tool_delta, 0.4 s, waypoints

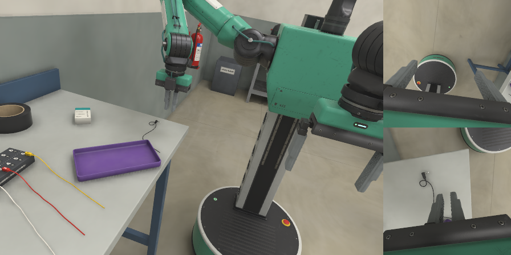R -16 352 771, 0 100 0, 97 0 -26, 14. L 274 229 327, 0 100 0, -96 0 28, 110. Camera 447, 8 48 87, 99 -17 0

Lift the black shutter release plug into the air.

R513461532500499495500 L500500500500500500500
